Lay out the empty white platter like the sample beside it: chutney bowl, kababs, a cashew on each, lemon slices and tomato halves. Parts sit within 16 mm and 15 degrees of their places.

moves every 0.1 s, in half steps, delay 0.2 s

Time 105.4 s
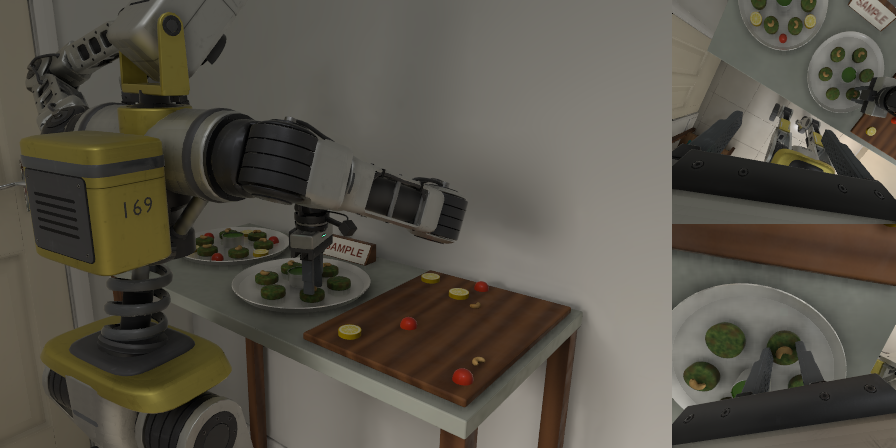C515 R491610517500600500466500406033e543557466 L419537524506599514592500461110e357507550

hold
R502478499
R507458493
R531456471499504498500
R555470446497508500500
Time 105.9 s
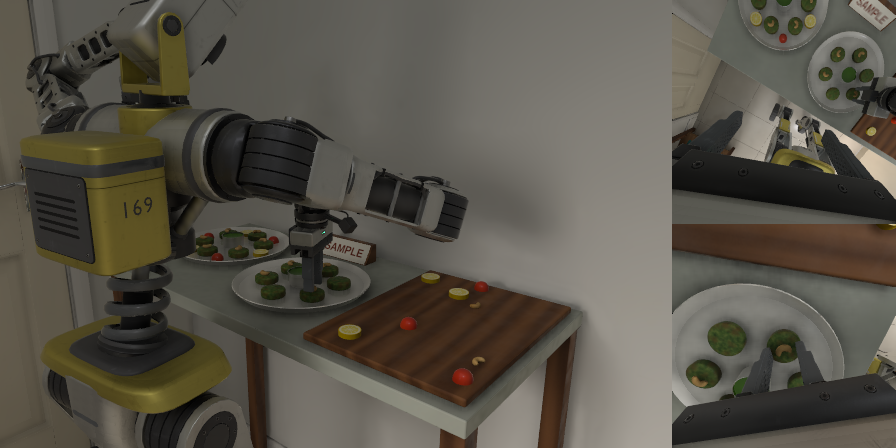C515 R491607517500600500466500406033e543557466 L419537524506599514592500461110e357507550

R568484431498508501500
R572496426500508500500
R572500426500508500500
R575500426500510500500
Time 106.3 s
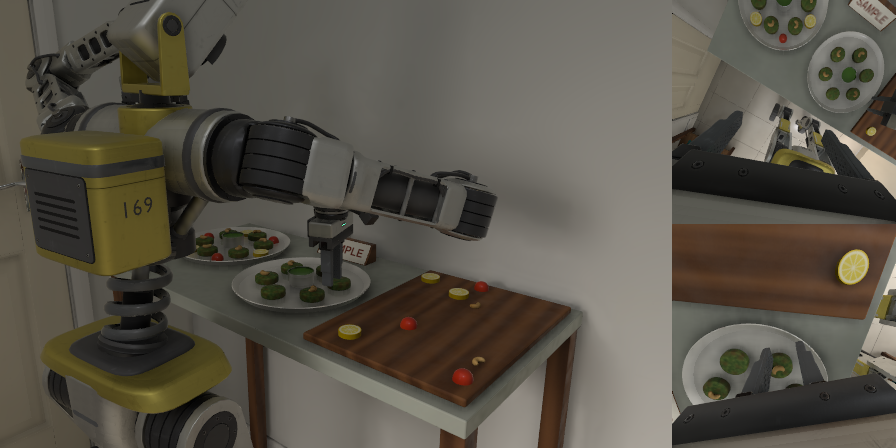C515 R503602505500600500462500408033e551552455 L419537524506599514592500461110e357507550

R575500426500510500500
R574502425497508500500
R574500425497508500500
R575500426500510500500
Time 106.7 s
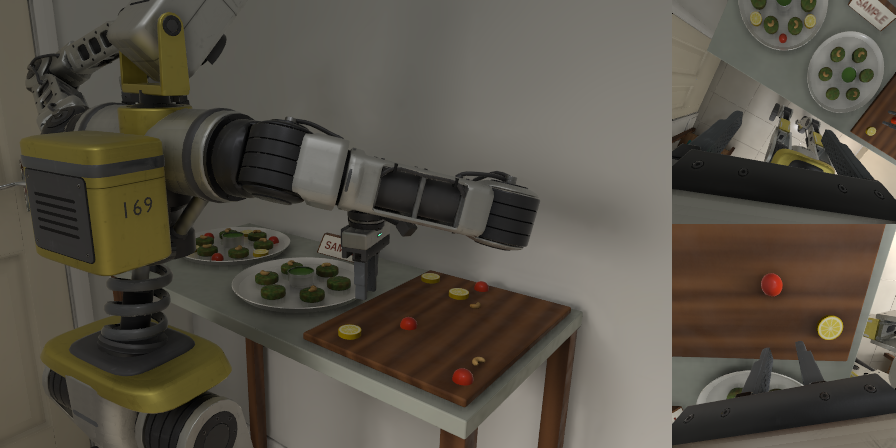C515 R519602488500600500455500411033e558548431 L419537524506599513592500461110e357507550

R574500425500510500500
R574500425499508498500
R575500426499508498500
R575500426500510500500
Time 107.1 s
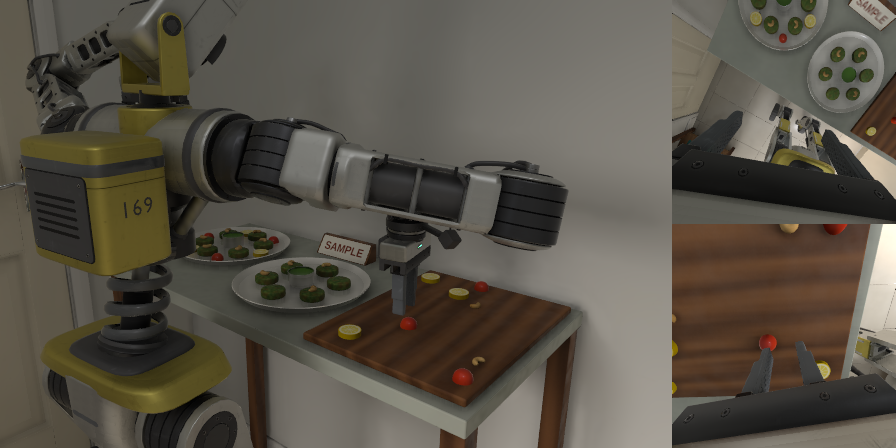C515 R534602472500600500449500414033e557540406 L419537524506599513592500461110e357507550

R572500429500510500500
R567502432500508500500
R555506443500506500500
R544512456499506498500
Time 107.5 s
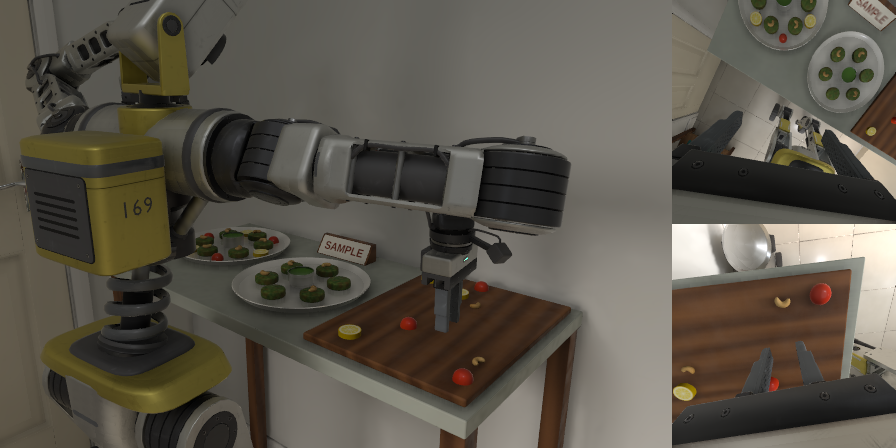C515 R550602456500600500444500417033e549530388 L419537524506599514592500461110e357507550

R529520472
R515522484
R505514494
hold
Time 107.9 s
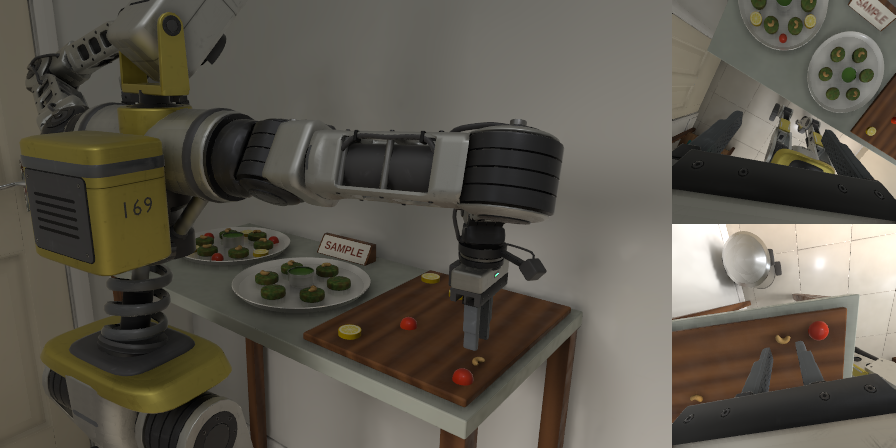C515 R558605448500600500441500419033e544526381 L419537524506599514592500461110e357507550

hold
hold
R500516503
R500530503500500503497
R500532500
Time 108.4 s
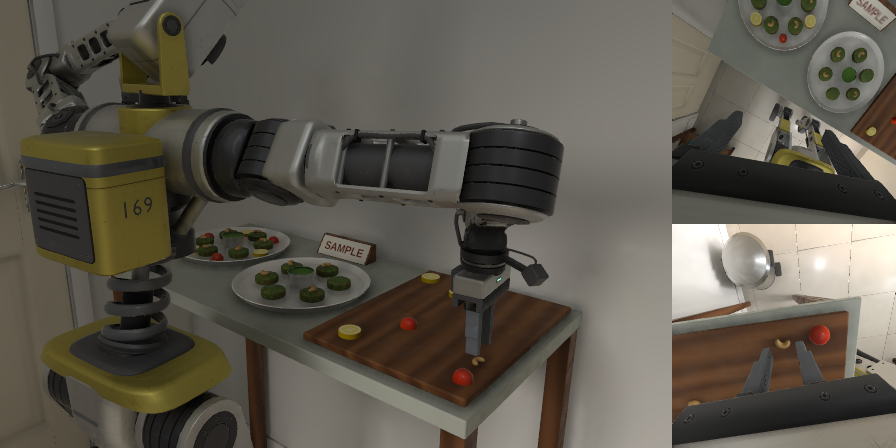C515 R558606447501600500441500419033e544526381 L419537524506599514592500461110e357507550

R500524500
R499514498
hold
hold
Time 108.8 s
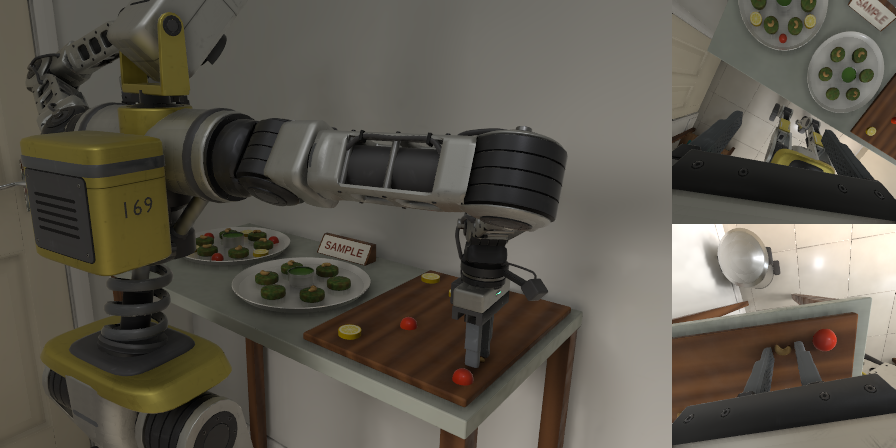C515 R558612448499600500441499419030e546527383 L419537524506599514592500461110e357507550

R500498500500500500497
hold
R500500500500500500497
R500500500
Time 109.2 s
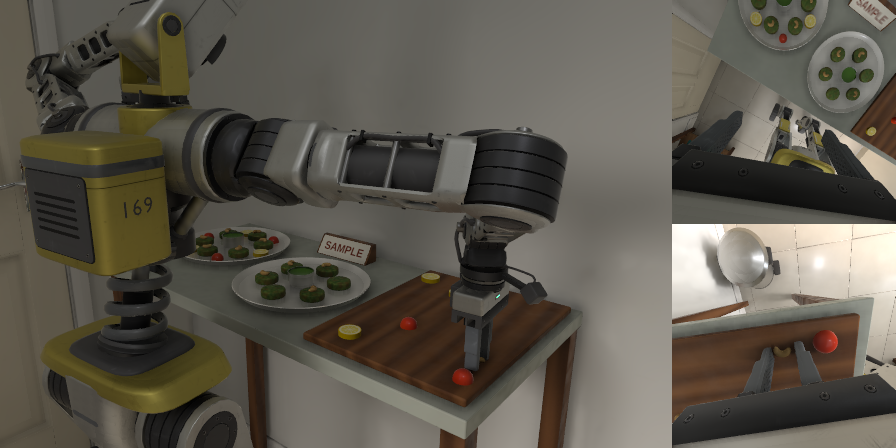C515 R558613447499600500441499419027e546527383 L419537524506599514592500461110e357507550

R500500500500500500497
hold
R500498500
R500488500
R501476502
R500470500
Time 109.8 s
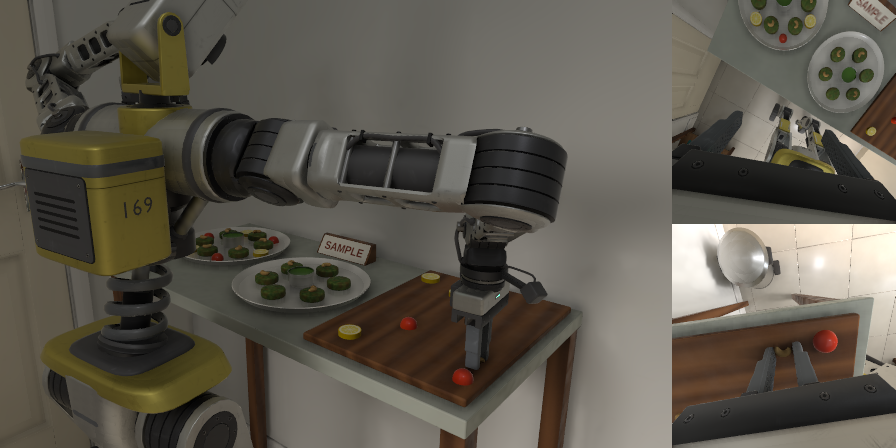C515 R558612447499600500441499419025e546527383 L419537524506599514592500461110e357507550

R500470500
R500478500
R500488500
hold
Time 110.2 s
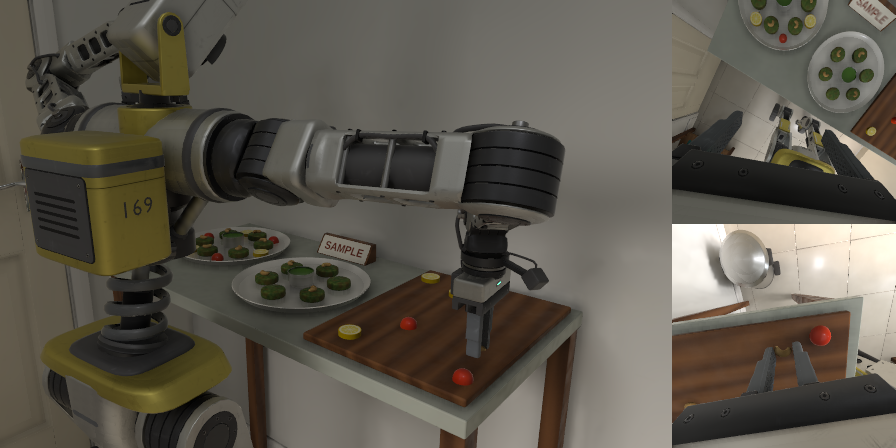C515 R558607447499600500441499419025e545526382 L419537524506599514592500461110e357507550

hold
R500500500
hold
R500498503500502500500
R492486513502506499500
R481476528502512499500
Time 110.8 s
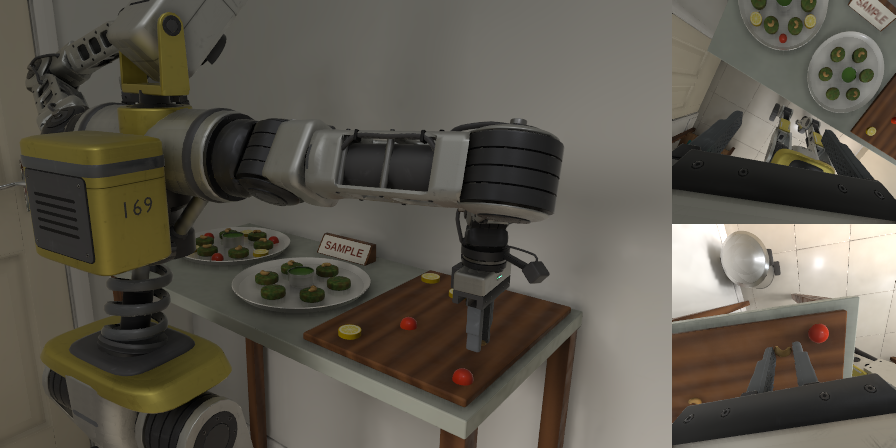C515 R558605447499600500441499419025e544525381 L419537524506599514592500461110e357507550

R467480551500522500500
R458490568500530500500
R452498577500534500500
R449500579500536500500
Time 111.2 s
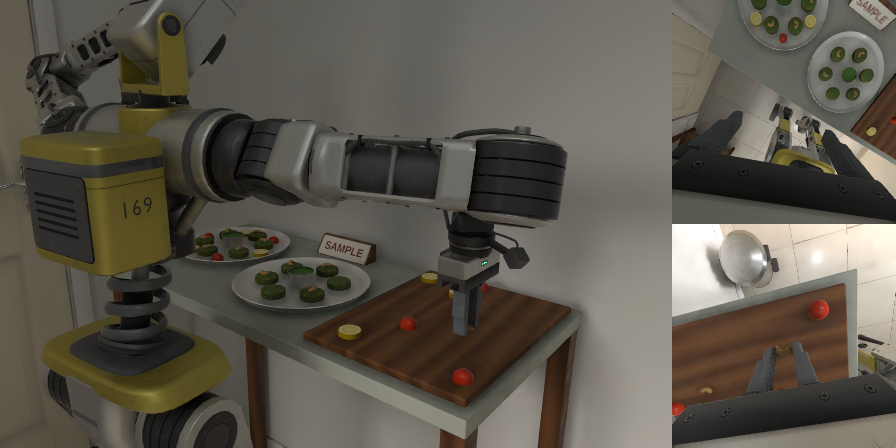C515 R553601455500600500431500427025e547528384 L419537524506599514592500461110e357507550

R447500580500536500500e535538586
R447500580502536499500
R450500581502536499500
R449502579500538500500
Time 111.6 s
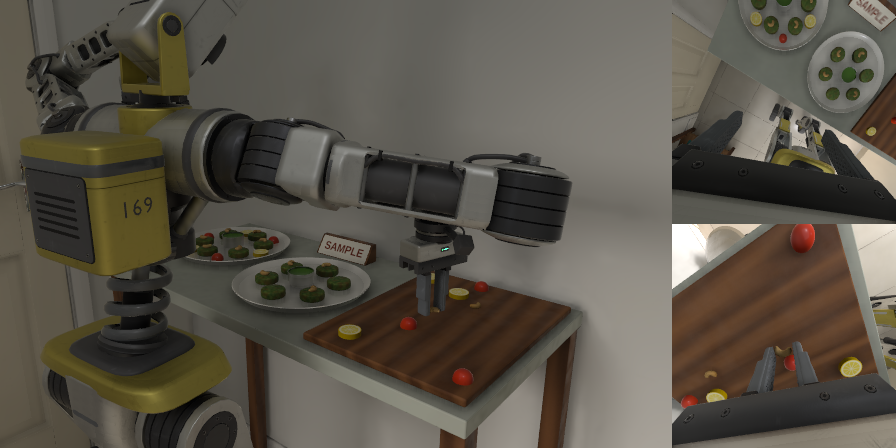C515 R542601473500600500415500447025e555537400 L419537524506599514592500461110e357507550

R449500579500538500500
R449500579500536500500
R449500579500536500500
R449500579501536502500
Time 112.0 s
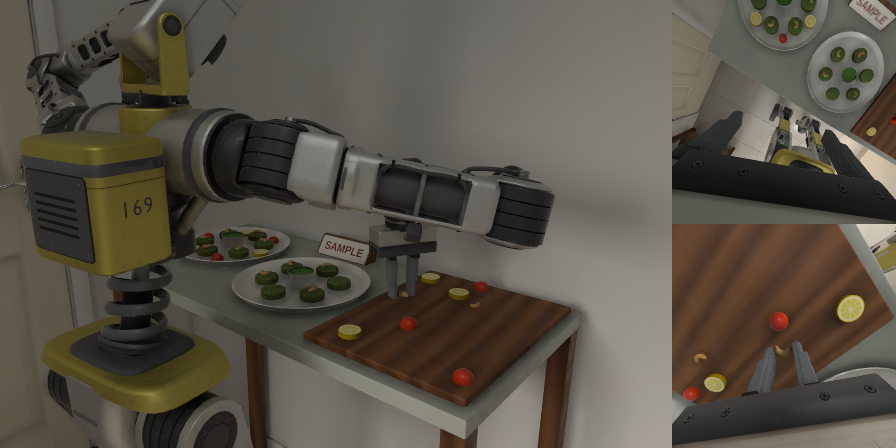C515 R531601490501600500404501472025e558545421 L419537524506599514592500461110e357507550

R449500579501536502500
R449500579500536500500
R447500580502536499500
R449500579502536499500
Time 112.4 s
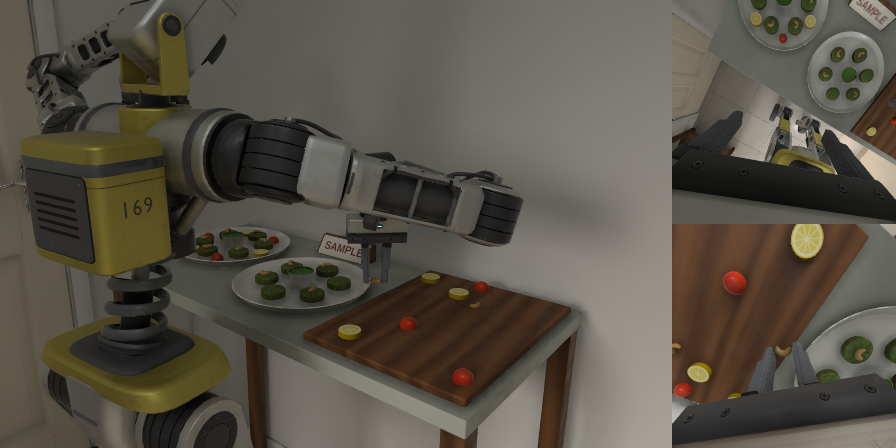C515 R521601507500600500400500498025e556550442 L419537524506599514592500461110e357507550

R450500578500536500500
R452504574500534500500
R458516562500528500500
R468530548502522499500
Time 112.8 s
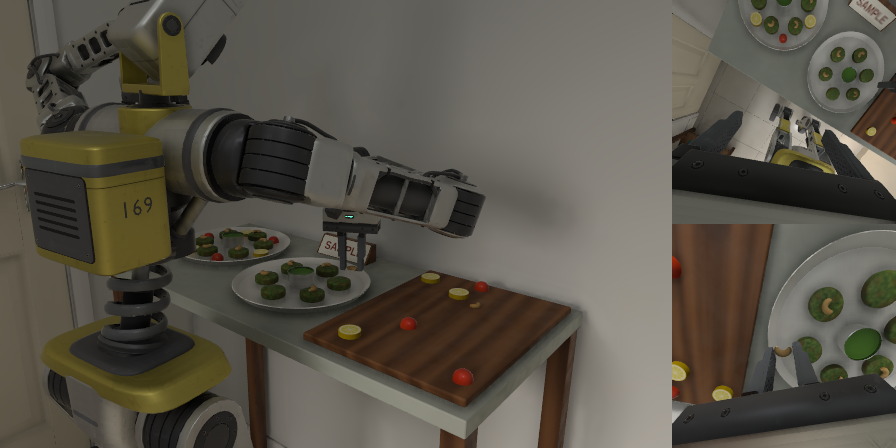C515 R510601524500600499403500525025e548553461 L419537524506599514592500461110e357507550

R483538527503512500500
R494536509
R500524500500500500500
R500512500500500500508
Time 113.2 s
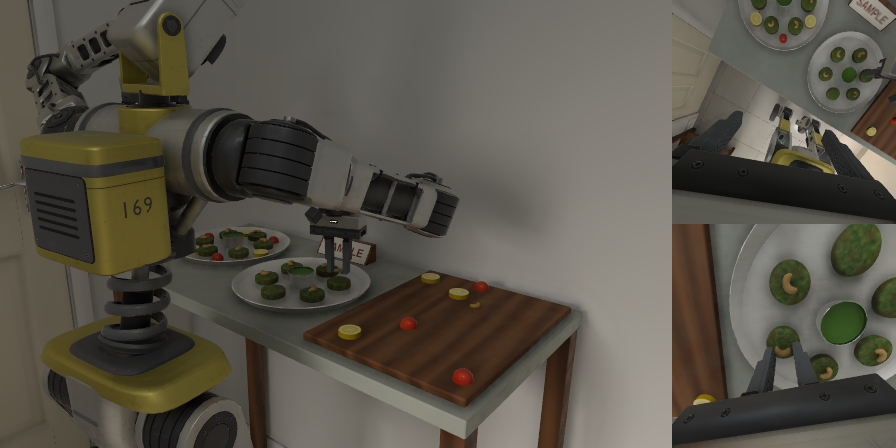C515 R504608533500600500407500538025e540556471 L419537524506599514592500461110e357507550

hold
hold
hold
hold
hold
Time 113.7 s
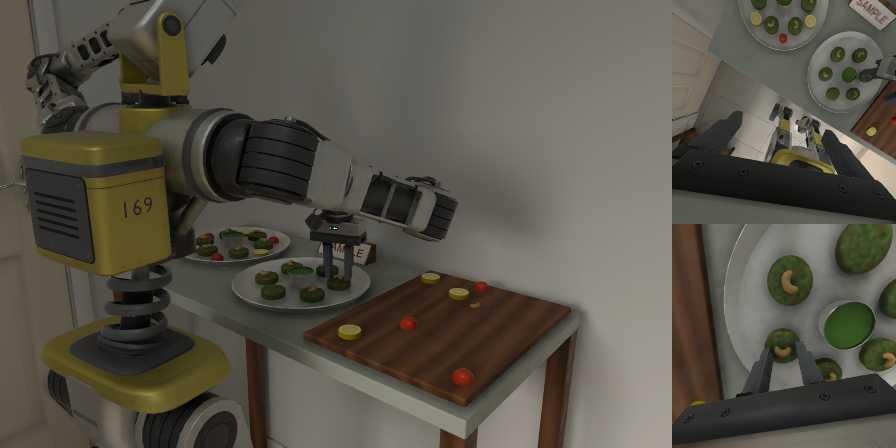C515 R504610533500600500407500538033e540557470 L419537524506599514592500461110e357507550

R502478499
R509458496500496500503
R537458483501486502500
R570470467500476500500
R588484458500470500500
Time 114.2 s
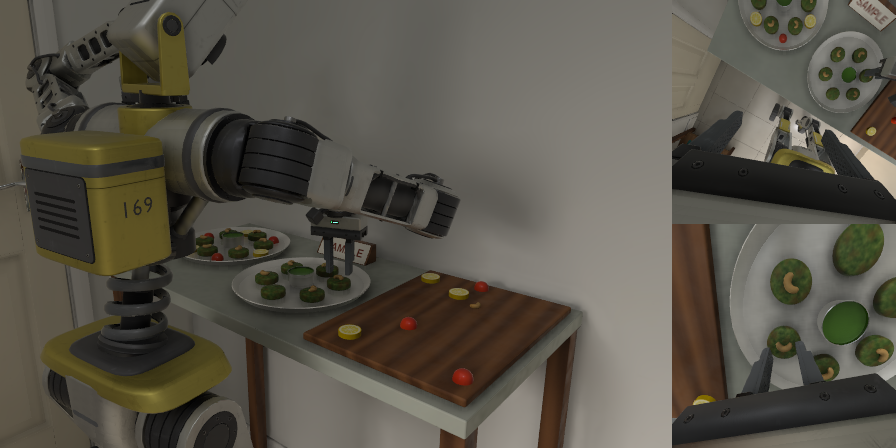C515 R505606533500600500407500537034e541555470 L419537524506599514592500461110e357507550

R594494457500468500500
R594500457500468500500
R595502454500468500500
R595502454500466500500
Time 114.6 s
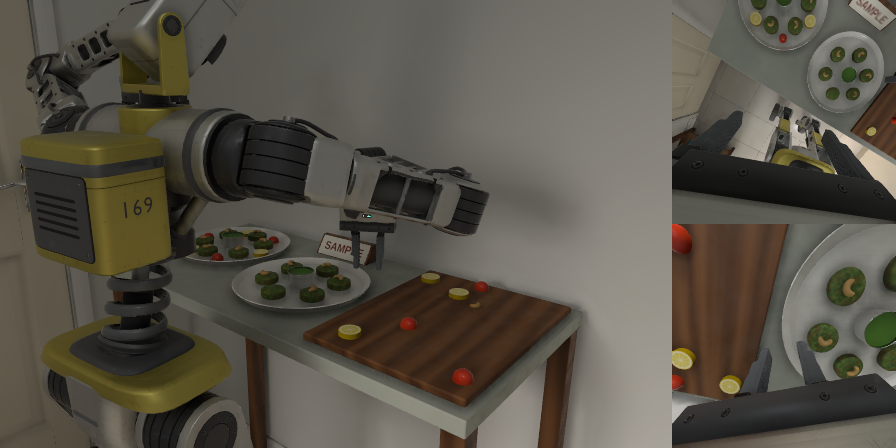C515 R522602524500600500401500517036e550551458 L419537524506599514592500461110e357507550

R596500455500466500500
R594500457500466500500
R594500457499468498500
R590500457499468498500
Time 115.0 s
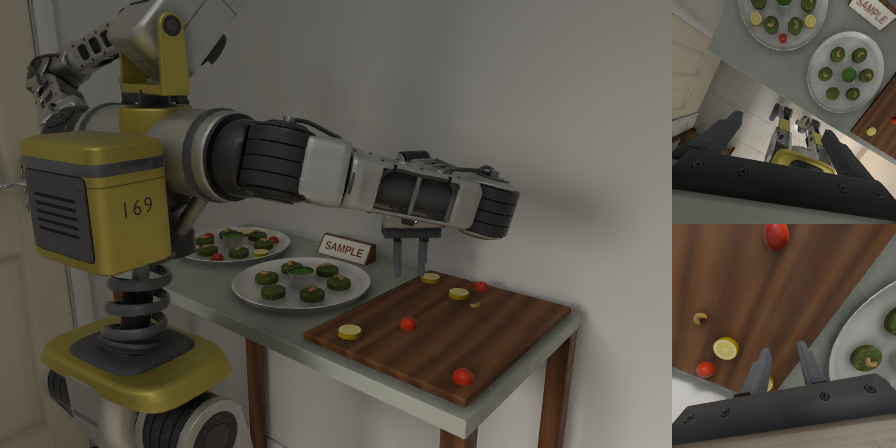C515 R542602514500600501400500493036e556548443 L419537524506599514592500461110e357507550

R584500459500470500500
R571506466500474500500
R557514473500480500500
R535520484500488500500
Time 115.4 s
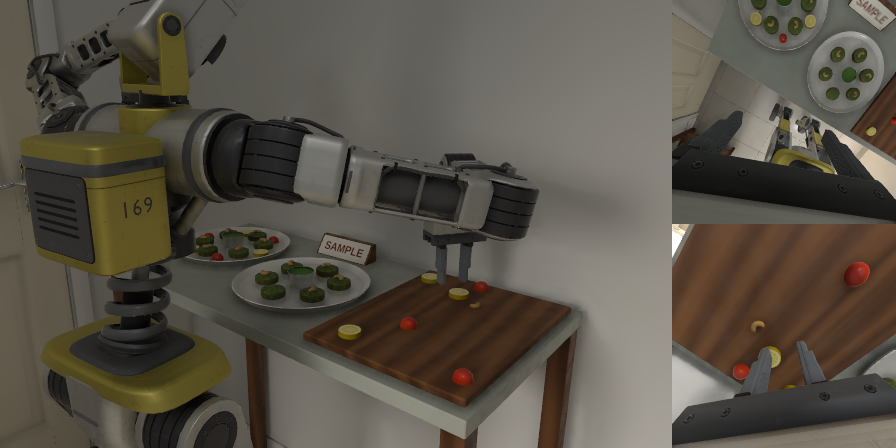C515 R561602505500600500405500470036e558545433 L419537524506599514592500461110e357507550

R517520490499494498500
R506514495
hold
R500502500500500500500
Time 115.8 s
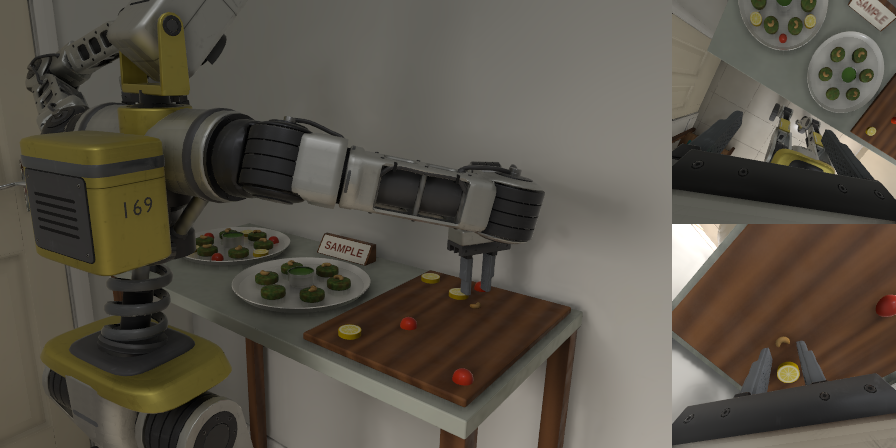C515 R570605501500600500408500460036e558546429 L419537524506599514592500461110e357507550

R498500501
hold
hold
R500516500
R498530501500500500497
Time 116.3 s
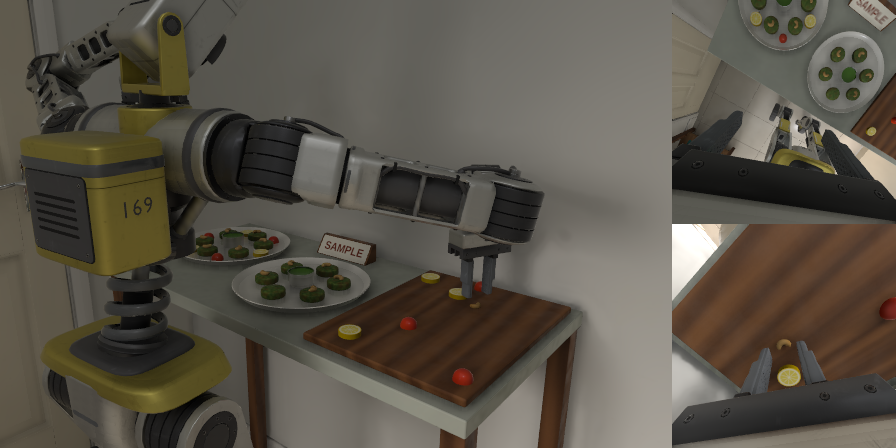C515 R570606500500600500408500460036e558546430 L419537524506599514592500461110e357507550

R498532501
R500524500
hold
R500504500
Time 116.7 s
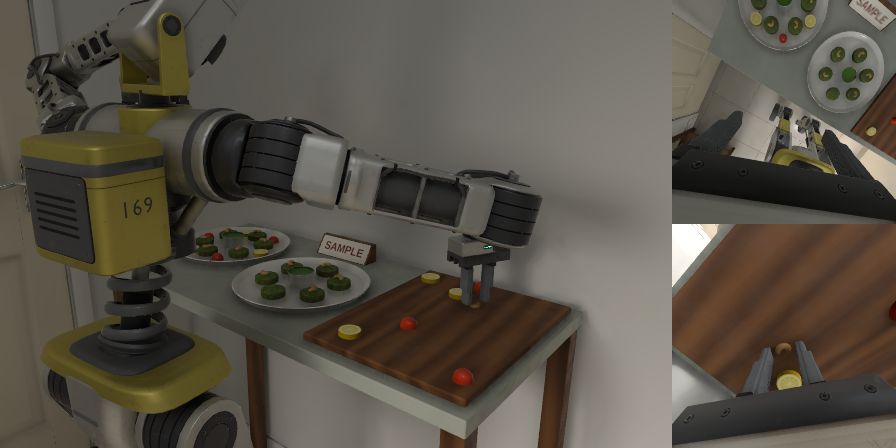C515 R570611501500600500408500460033e558547430 L419537524506599514592500461110e357507550

hold
R500500500500500500497
hold
R500500500500500500497
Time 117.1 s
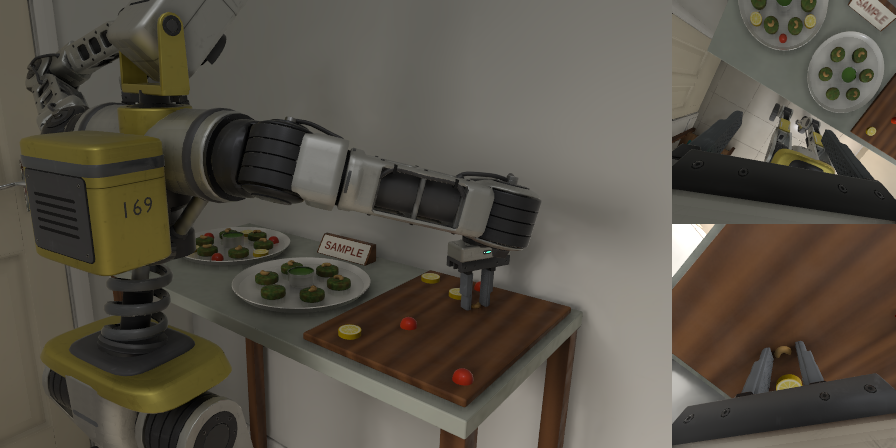C515 R570612501500600500408500460033e558548430 L419537524506599514592500461110e357507550

hold
R500500500500500500497
hold
R500500500500500500497
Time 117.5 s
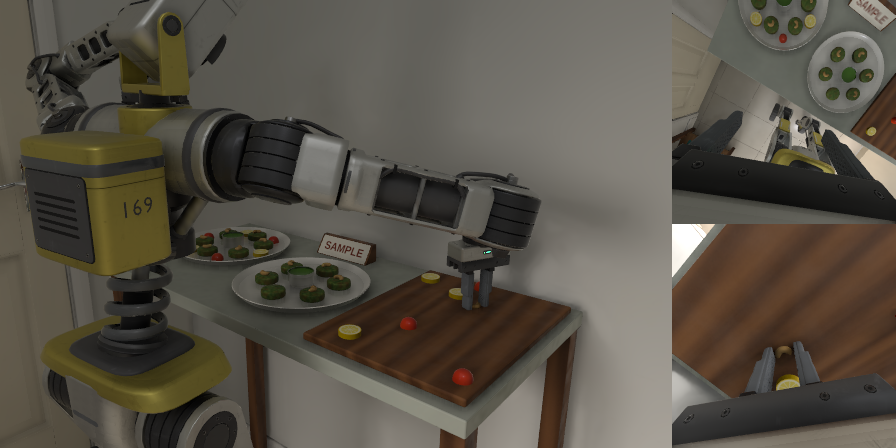C515 R570612501500600500408500460025e558548430 L419537524506599514592500461110e357507550

hold
R500494500
R500482500
R500472500
R500468500
R500474500
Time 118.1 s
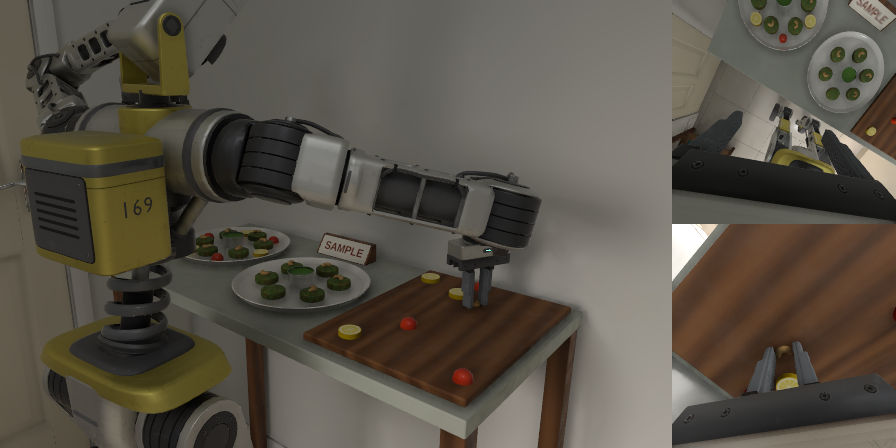C515 R570611501500600500408500460025e558548430 L419537524506599514592500461110e357507550

R500482500
R500490500
hold
hold
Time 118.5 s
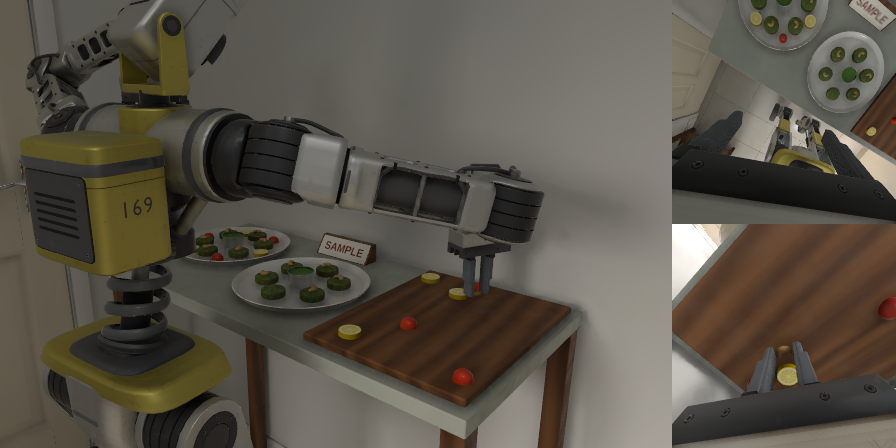C515 R570605501500600500408500460025e558546430 L419537524506599514592500461110e357507550

hold
R485488503
R463476507
R433478514502502499500
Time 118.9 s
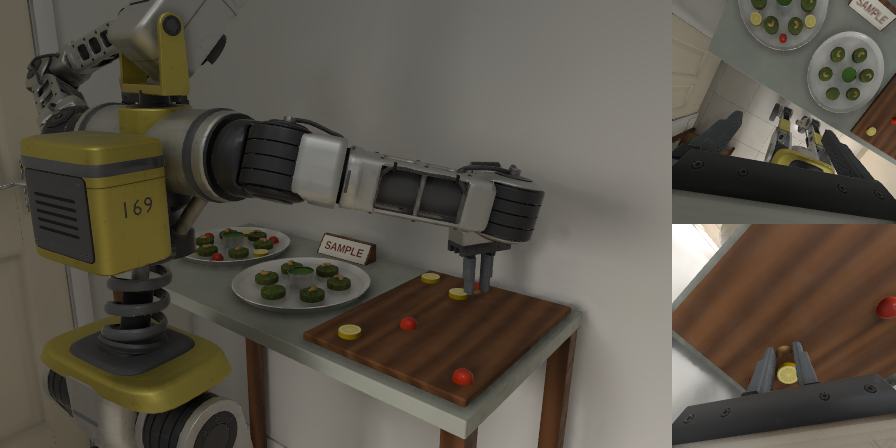C515 R570605501500600500408500460025e559545430 L419537524506599514592500461110e357507550

R411492517502504499500e499498513
R398500519500504500500
R395500519498506501500
R395500519498506501500
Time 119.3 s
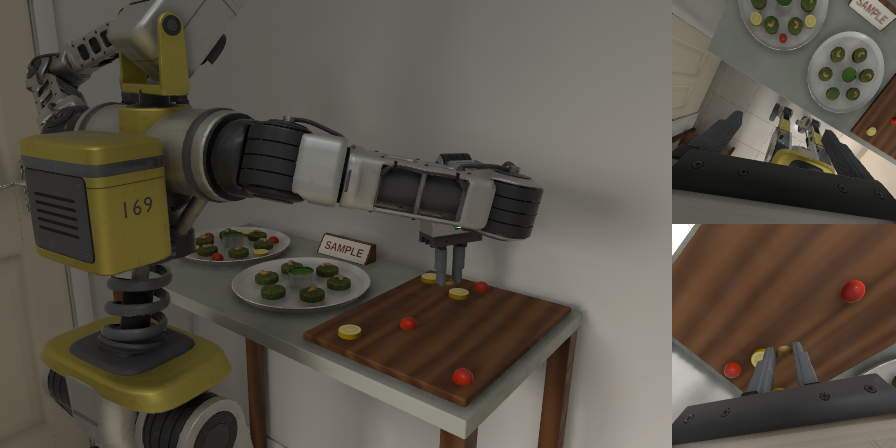C515 R555601504501600501408501462025e559545431 L419537524506599514592500461110e357507550

R395500519501504502500
R395500519501504502500
R395500519500506500500
R395500522
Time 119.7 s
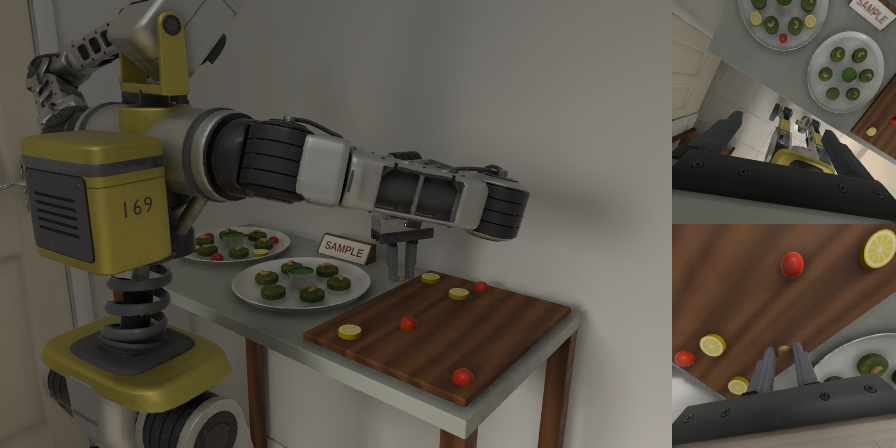C515 R532601508500600501406501465025e557547439 L419537524506599514592500461110e357507550

R396500521498504501500
R395500519500506503500
R395502519501506502500
R395500519500504500500
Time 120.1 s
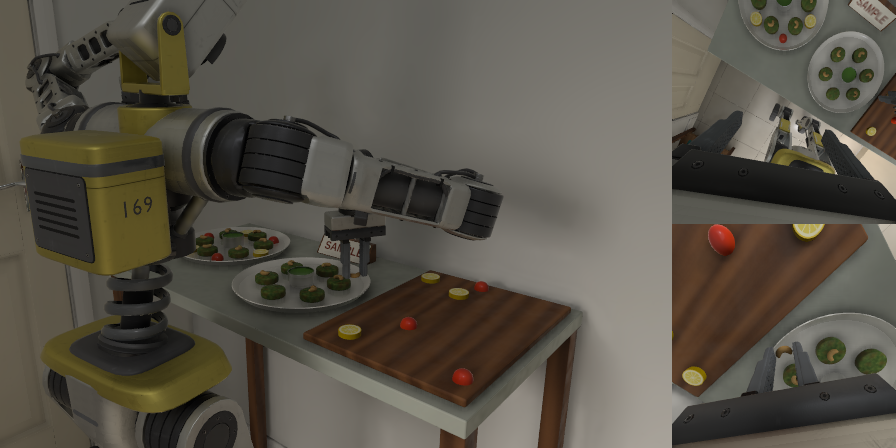C515 R510601513500600500405500468025e552551453 L419537524506599514592500461110e357507550

R395500519500504500500
R396500521500504500500
R402504519500504500500
R417514515500504500500
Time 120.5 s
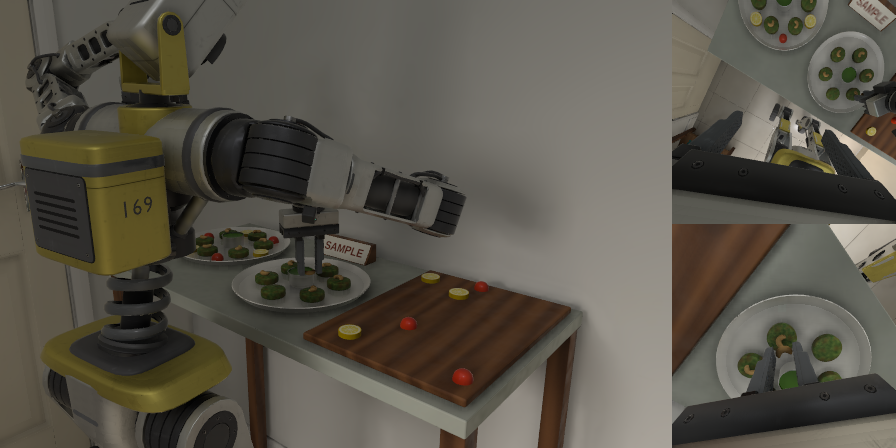C515 R487601517500600500404500472025e542555468 L419537524506599514592500461110e357507550

R437530511501504502500
R465538506
R488536501
R500524500
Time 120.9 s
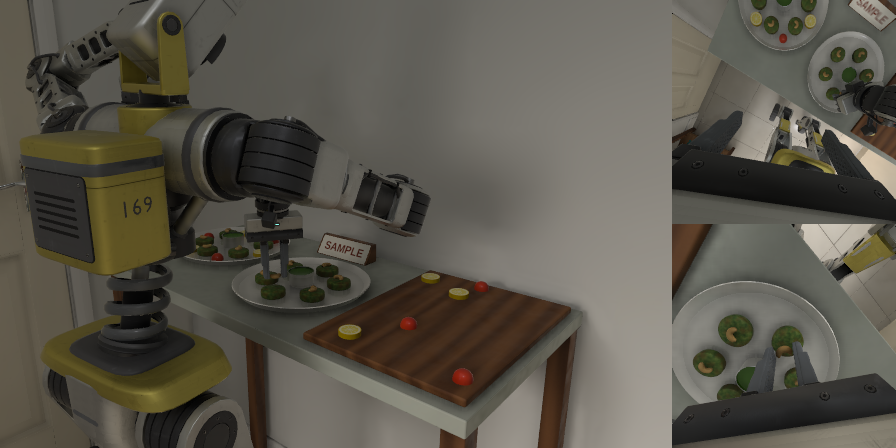C515 R471605521500600500403500474025e530558479 L419537524506599514592500461110e357507550

R503512500500500500509
R501506502
R500502500
hold
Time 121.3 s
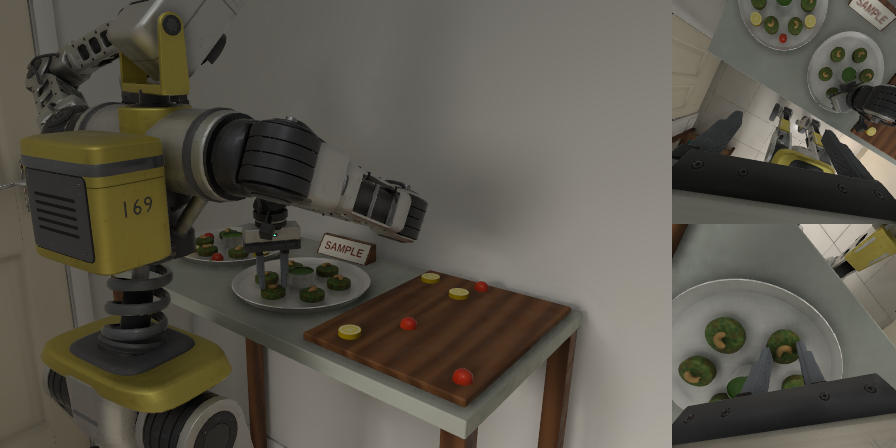C515 R471610521500600500403500475034e529561479 L419537524506599514592500461110e357507550

hold
hold
R502478499
R505460494500500500516
R523456471496498498500
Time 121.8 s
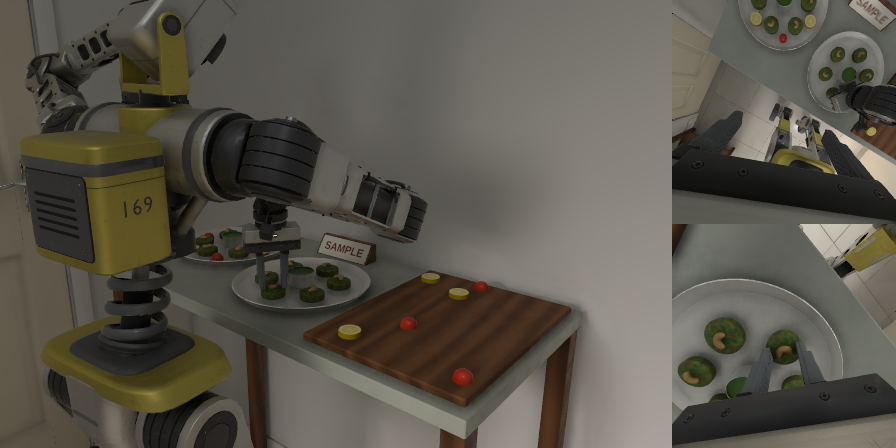C515 R471610521500600500403500475034e529561479 L419537524506599514592500461110e357507550

R545466446493498497500e551460475
R562482428490496497500e564462456
R567494422489496498500e563478440
R566500418489496498500
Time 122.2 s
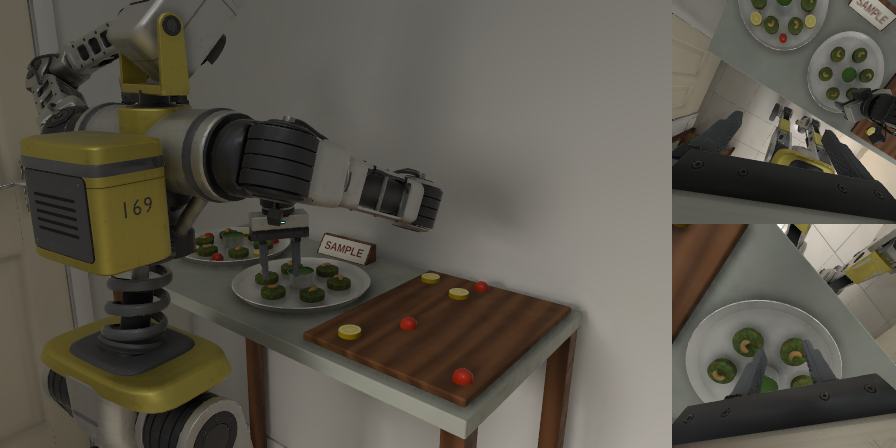C515 R477602513501600498404501473050e535555477 L419537524506599513592500461110e357507550

R566500418488496497500
R566500418488498497500
R566500420490498497500
R561500424490496497500
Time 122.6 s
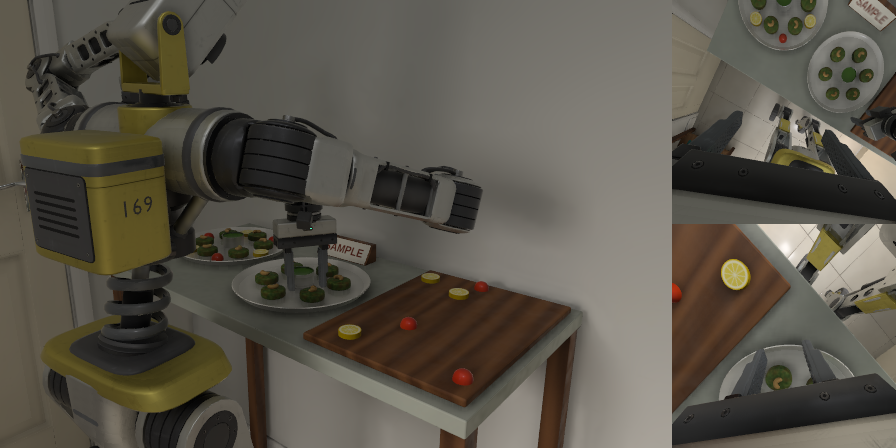C515 R491601495503599490404500471050e548552462 L419537524506599514592500461110e357507550

R557500429490496497500
R548500440492498496500
R540502454493498497500
R528506467494498499500
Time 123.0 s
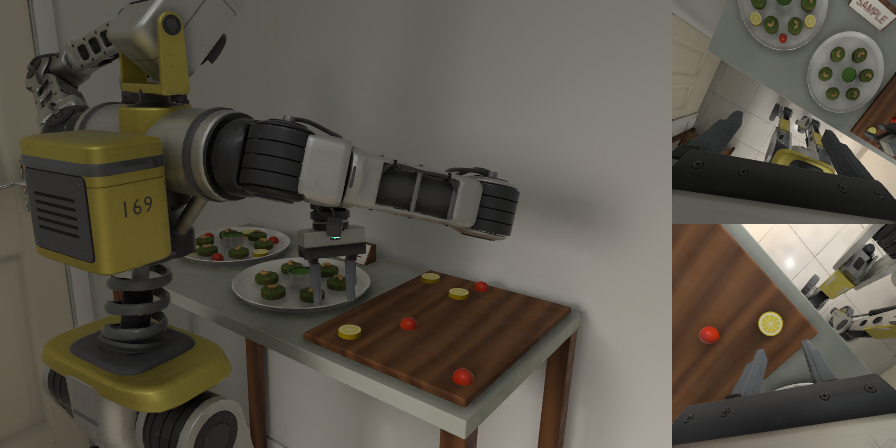C515 R504601479505598483405500469050e556549444 L419537524506599513592500461110e357507550

R518512480496498498500
hold
R502504499
R500500500
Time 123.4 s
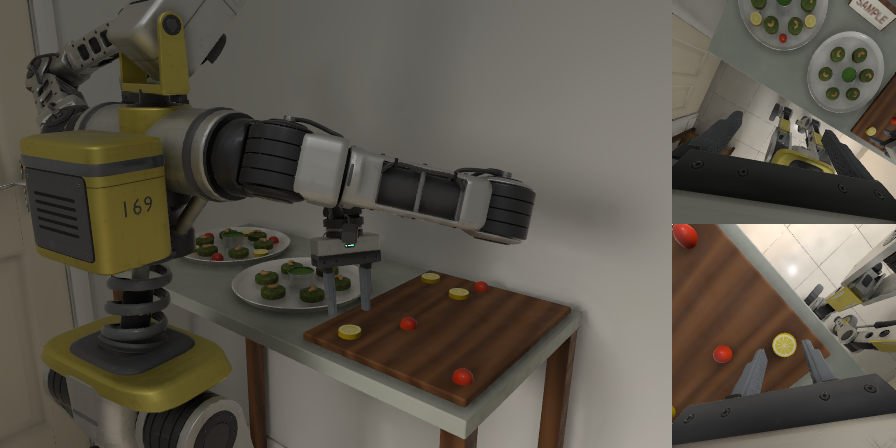C515 R509603472507598480406500467050e558548434 L419537524506599514592500461110e357507550

hold
R500502500
R500514500500502500500
R500528500
R500534500
R500532500500500500497
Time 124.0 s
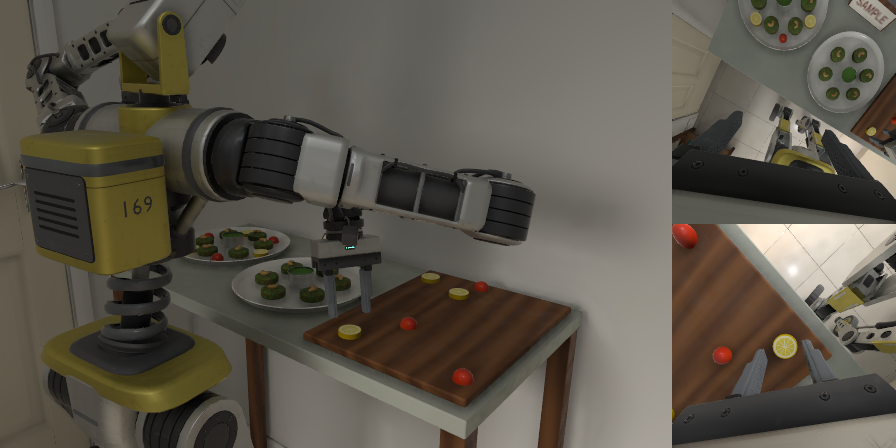C515 R509604472507598480405500468050e558548434 L419537524506599514592500461110e357507550

R500526500
R500520500500500500497
hold
hold
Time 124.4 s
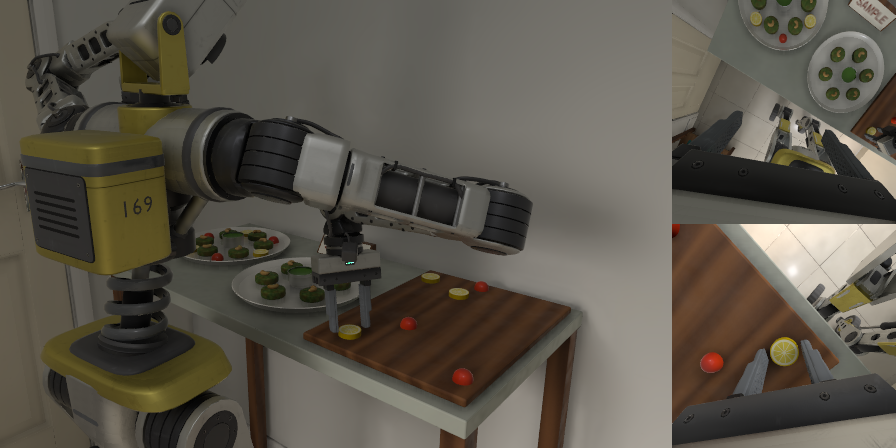C515 R509611472507598480405500468047e557551433 L419537524506599514592500461110e357507550

R500500500
R500500500500500500497
hold
R500500500500500500497
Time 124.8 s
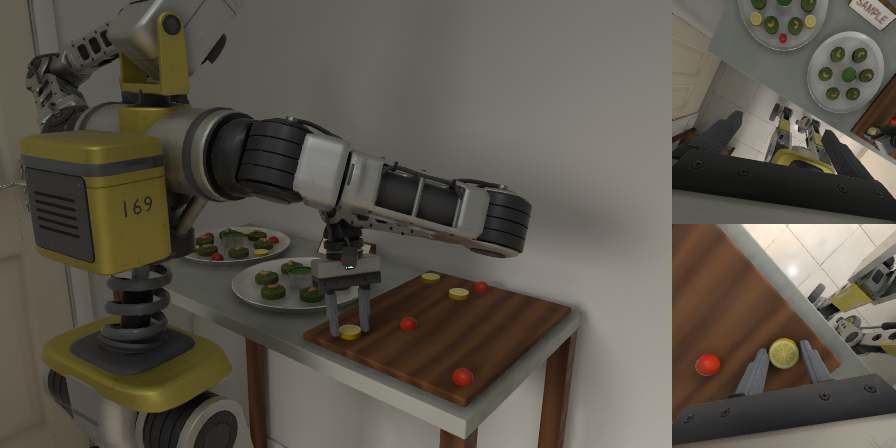C515 R509612472507598480405500468045e557552433 L419537524506599514592500461110e357507550

hold
R500500500500500500497
hold
R500492500
R500476500
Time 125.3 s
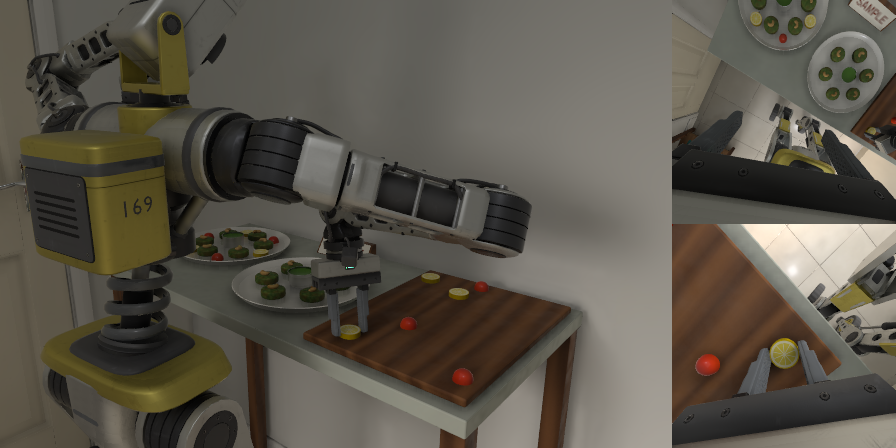C515 R509612472507598480405500468039e557552433 L419537524506599514592500461110e357507550

R500464500
R500462500
R500468500
R501478502
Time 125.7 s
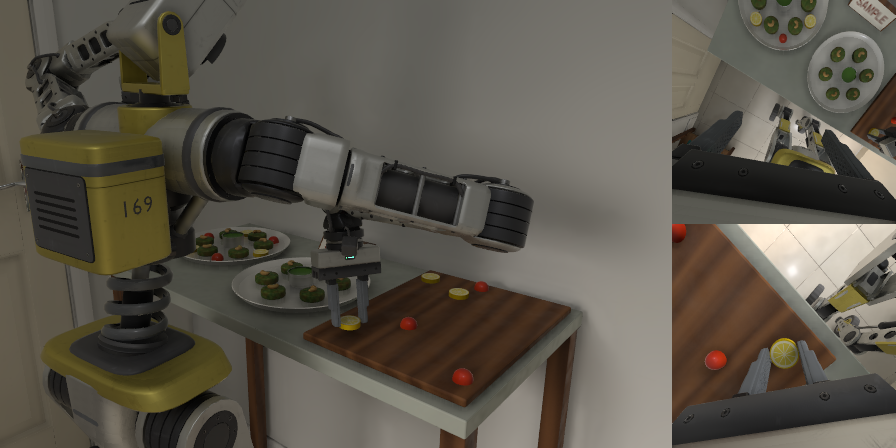C515 R509607472507598480405500468038e557550433 L419537524506599514592500461110e357507550

R500488500
hold
hold
hold
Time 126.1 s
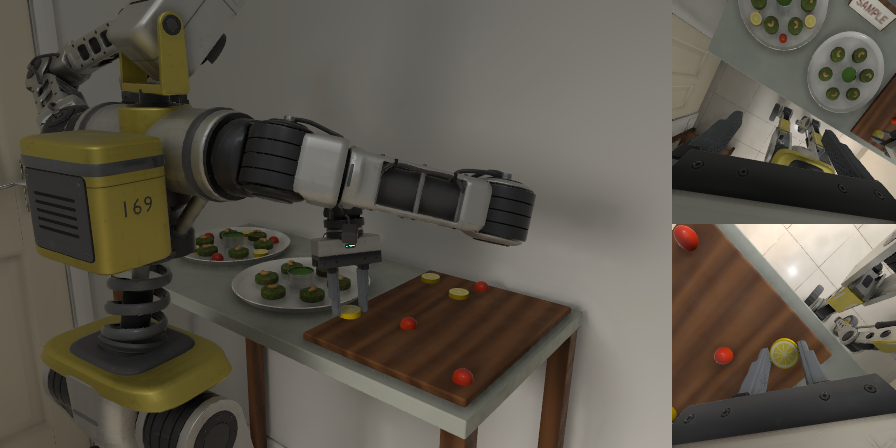C515 R509603472507598480405500468038e558548434 L419537524506599514592500461110e357507550

R497492517500494500500
R495486538500488500500
R494490564500480500500
R492496582500474500500e487494574
R491500593501470502500e482472584
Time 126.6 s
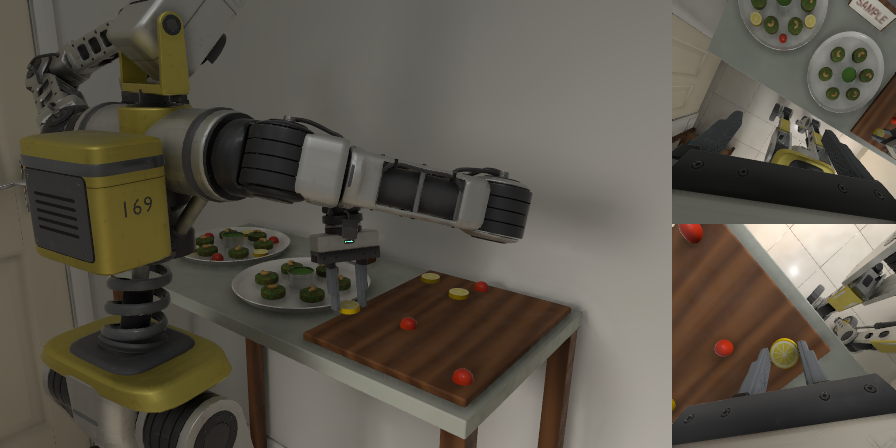C515 R509601476508598480407500464038e557548438 L419537524506599514592500461110e357507550

R491500597501468502500e475470585
R493500599502466499500e469486577
R491502597502466499500
R491510593501468502500
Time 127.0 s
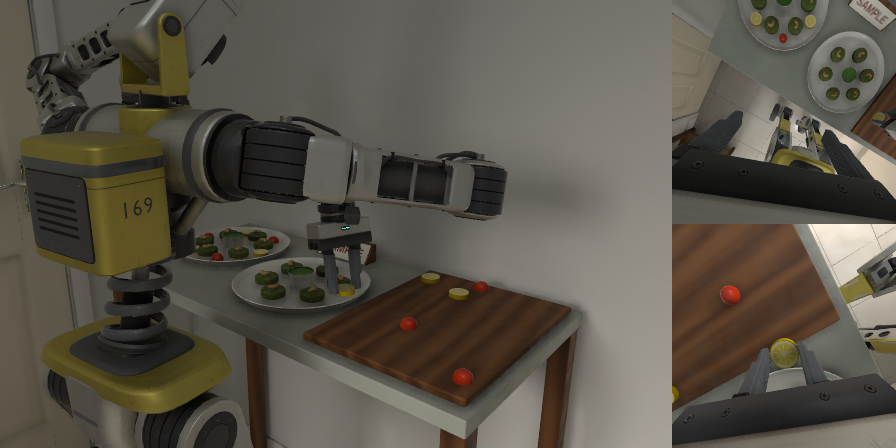C515 R507601495511598482416499445038e553544455 L419537524506599514592500461110e357507550

R491520583501472502500
R494538554502482499500
R498552524
R499550506
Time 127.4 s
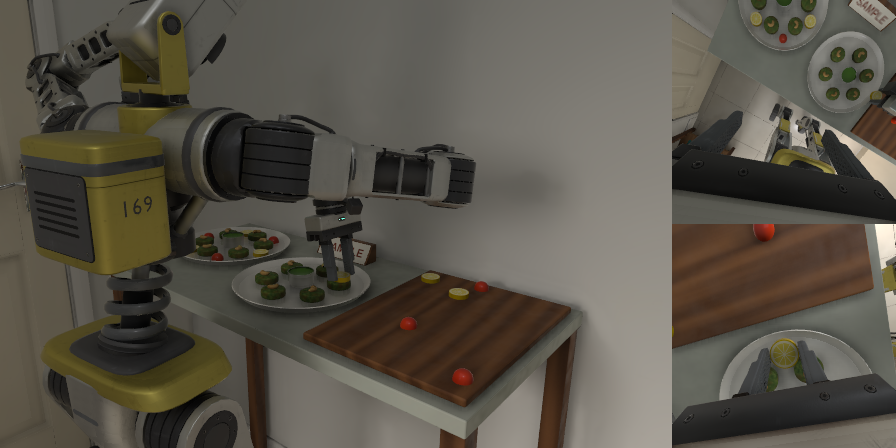C515 R506603515514598485432499427038e545544469 L419537524506599514592500461110e357507550

R500538500
R500524500
R500514500500500500506
hold
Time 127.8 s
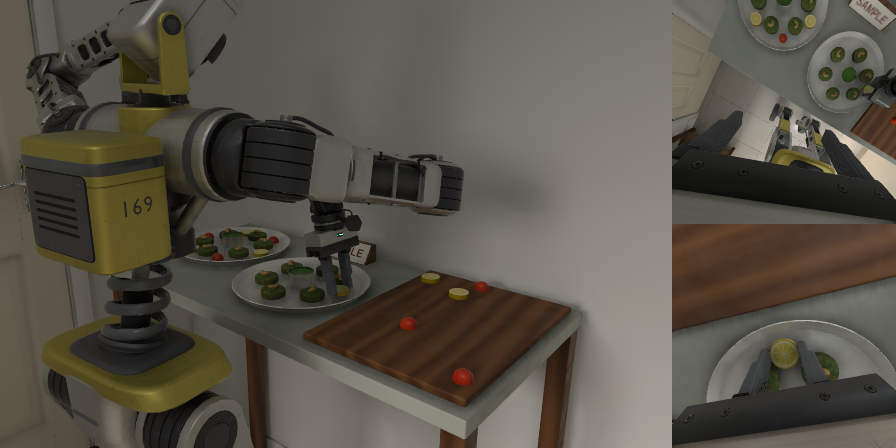C515 R505612518516598486434500425038e543548471 L419537524506599514592500461110e357507550

hold
hold
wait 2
R500476500
R504452499501500502500
